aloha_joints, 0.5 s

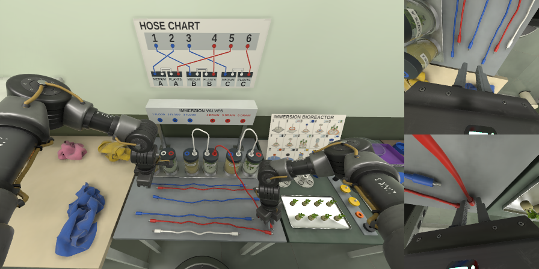R joints 69 30 -122 98 -69 -10 127, 327 -306 22, -32 -21 -92, 55 -83 0, 21. L joints 96 21 -125 113 -67 -8 89, 443 228 179, 1 17 -98, -100 1 0, 21. Torso joints 884. Base. Head 0 45. Camera 132 -1 783, 71 0 -70, 0 -100 0
[1.675, 0.368, -2.190, 1.978, -1.169, -0.137, 1.555, 0.19, 1.207, 0.516, -2.131, 1.706, -1.201, -0.179, 2.217, 0.19, 0.884, 0.000, 0.000, 0.000, -0.001, 0.782]

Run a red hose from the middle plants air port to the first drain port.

[1.675, 0.368, -2.190, 1.978, -1.169, -0.137, 1.555, 0.19, 1.206, 0.515, -2.131, 1.702, -1.201, -0.177, 2.215, 0.12, 0.884, 0.000, 0.000, 0.000, -0.001, 0.782]
